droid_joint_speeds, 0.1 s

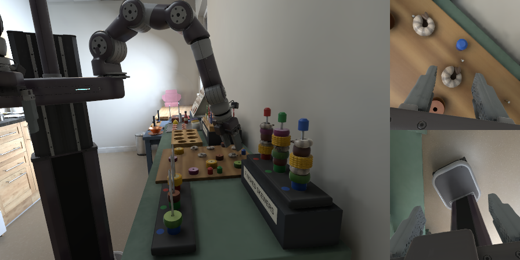R joints -17 9 31 125 0 15 32, 309 -114 231, 0 0 -100, -26 -97 0, 94. L joints 43 53 33 78 -91 17 -43, 349 543 64, -1 39 -92, 100 2 0, 52. Torso joints 888. Base. Camera 921 -23 317, -81 55 -23, 57 82 -4

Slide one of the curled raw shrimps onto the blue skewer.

[0.00, 0.00, 0.00, 0.00, 0.00, 0.00, -0.01, 0.00, 0.00, 0.20, 0.07, -0.25, -0.09, 0.00, 0.09, 0.45, 0.000, 0.000, 0.000, 0.00]
